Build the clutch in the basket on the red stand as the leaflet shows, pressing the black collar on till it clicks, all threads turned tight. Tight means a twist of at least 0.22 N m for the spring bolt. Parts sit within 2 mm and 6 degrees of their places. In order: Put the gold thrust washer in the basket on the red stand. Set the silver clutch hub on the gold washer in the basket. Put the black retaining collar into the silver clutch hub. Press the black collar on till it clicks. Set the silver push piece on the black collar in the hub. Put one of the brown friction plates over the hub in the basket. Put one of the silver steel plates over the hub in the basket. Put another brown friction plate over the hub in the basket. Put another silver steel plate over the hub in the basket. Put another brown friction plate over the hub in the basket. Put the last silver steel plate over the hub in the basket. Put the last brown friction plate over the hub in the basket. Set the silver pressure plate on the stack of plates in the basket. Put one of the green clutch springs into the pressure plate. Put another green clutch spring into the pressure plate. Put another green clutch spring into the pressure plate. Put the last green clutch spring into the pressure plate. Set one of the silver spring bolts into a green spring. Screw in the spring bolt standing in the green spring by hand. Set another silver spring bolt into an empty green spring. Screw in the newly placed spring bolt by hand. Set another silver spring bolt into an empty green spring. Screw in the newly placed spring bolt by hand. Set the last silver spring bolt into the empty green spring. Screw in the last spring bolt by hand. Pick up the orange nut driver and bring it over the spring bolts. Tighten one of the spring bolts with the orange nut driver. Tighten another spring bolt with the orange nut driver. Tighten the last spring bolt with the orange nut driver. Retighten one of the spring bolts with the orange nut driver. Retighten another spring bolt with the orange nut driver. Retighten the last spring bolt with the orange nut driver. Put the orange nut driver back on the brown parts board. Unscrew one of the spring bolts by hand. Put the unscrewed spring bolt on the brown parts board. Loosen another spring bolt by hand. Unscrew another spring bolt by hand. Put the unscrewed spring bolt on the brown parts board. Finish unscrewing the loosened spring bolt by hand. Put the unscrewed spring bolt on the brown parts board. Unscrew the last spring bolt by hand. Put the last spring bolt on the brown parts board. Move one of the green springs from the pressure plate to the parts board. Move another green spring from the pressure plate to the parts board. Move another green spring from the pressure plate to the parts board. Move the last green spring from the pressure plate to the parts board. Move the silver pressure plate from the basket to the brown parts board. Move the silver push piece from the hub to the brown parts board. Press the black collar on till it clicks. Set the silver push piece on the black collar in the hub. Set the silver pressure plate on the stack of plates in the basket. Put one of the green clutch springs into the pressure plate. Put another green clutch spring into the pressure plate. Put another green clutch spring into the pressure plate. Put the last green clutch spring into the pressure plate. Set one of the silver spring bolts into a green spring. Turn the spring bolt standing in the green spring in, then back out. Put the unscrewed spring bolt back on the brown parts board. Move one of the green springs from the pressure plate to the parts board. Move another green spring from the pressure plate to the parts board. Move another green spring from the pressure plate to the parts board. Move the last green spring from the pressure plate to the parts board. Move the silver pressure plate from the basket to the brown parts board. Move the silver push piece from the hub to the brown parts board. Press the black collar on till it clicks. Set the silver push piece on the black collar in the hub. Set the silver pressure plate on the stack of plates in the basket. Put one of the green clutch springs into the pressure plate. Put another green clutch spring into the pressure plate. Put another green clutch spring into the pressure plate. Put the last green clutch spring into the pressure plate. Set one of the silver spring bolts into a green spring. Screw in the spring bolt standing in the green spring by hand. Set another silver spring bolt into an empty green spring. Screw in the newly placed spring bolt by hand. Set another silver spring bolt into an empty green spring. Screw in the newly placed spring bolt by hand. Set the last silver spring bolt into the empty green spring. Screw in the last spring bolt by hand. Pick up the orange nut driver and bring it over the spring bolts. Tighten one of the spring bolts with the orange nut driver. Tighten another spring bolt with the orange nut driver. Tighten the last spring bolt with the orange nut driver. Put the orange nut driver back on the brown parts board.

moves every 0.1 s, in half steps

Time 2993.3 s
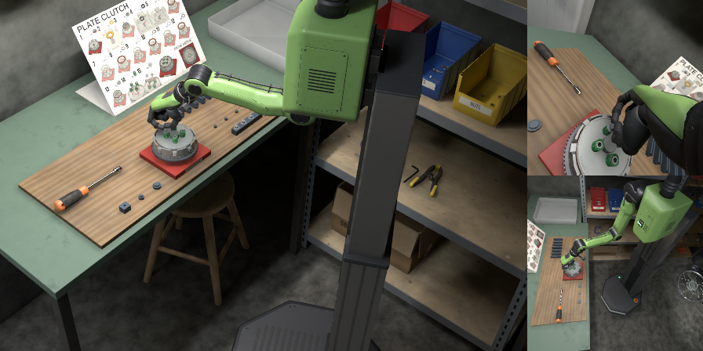C543 R444832657500600500408500539000t514543604i523552608m506544570r490543562e539789635

Rt494492502i505504500
Ri505505500
Rt500494501i501505500
Rt505496500i495505500
Rt509497500i491504500
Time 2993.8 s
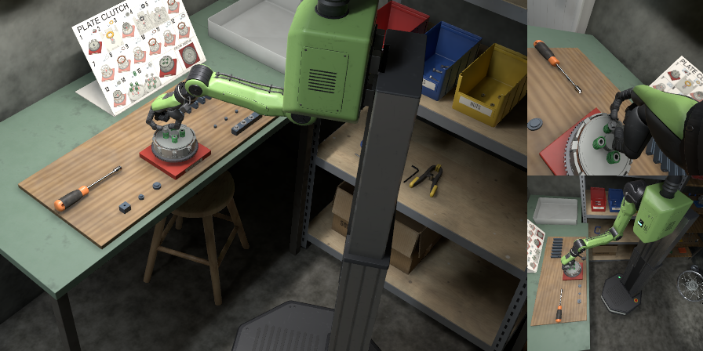C543 R445833657500600500408500539002t511534606i526559608m506544570r490543562e540789635

Rt508499500i492501500
Rt505501499i496497499
Rt502505498i500493498
Rt501508498i502490498
Rt499507499i501492498
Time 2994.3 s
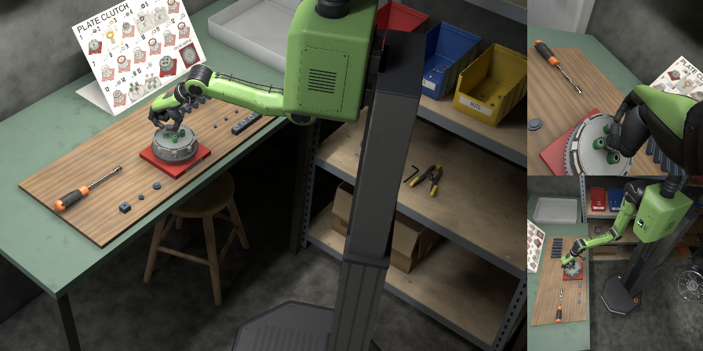C543 R445832657500600500408500539000t519537605i519555607m506544570r490543562e540789635

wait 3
Rt499501499
Ri501495497
hold
Rt499501500
hold
Rt499494502i501503501
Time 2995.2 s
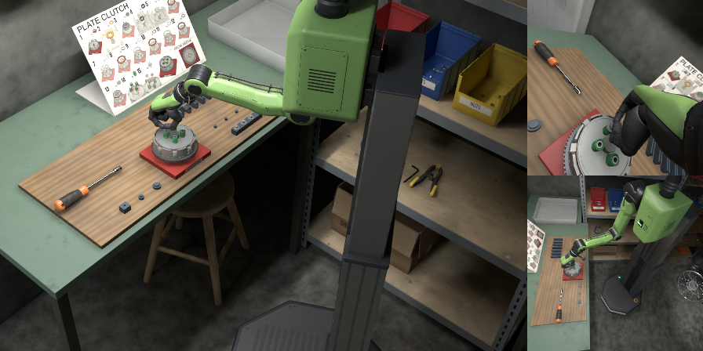C543 R444832657500600500408500539000t517541604i519553607m506544570r490543562e539789635

Rt499493502i502506501
Rt499492502i502507501
Ri501504500
Rt501497501i499502500
Rt503499500i498501500
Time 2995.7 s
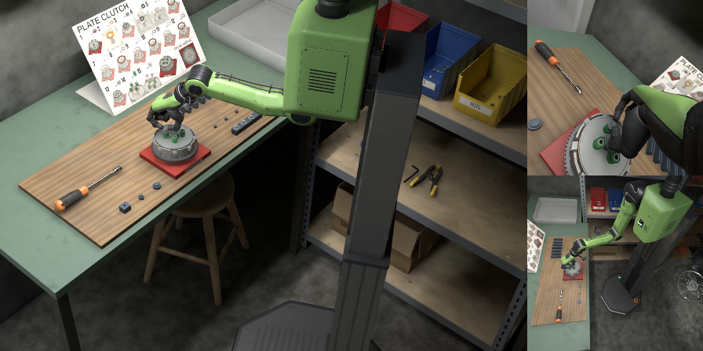C543 R445832657500600500408500539004t516533606i521560608m506544570r490543562e540789635

Ri497501500
Rt502501500i498499500
Rt501504499i500495499
Rt500507498i501491498
Rt500508497i501490497
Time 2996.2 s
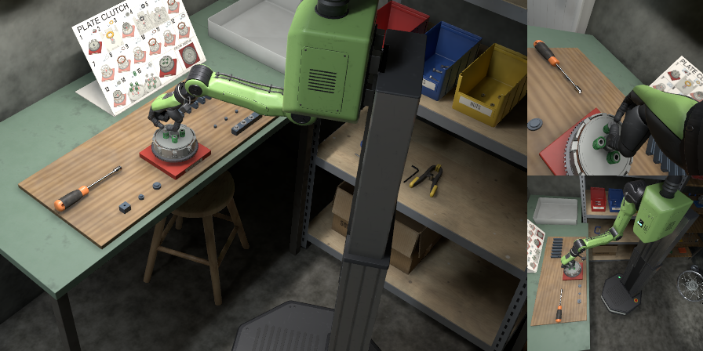C543 R445832657500600500408500539000t519535606i519557608m506544570r490543562e540789635

Rt499506498
Ri501493497
hold
hold
Rt499501500
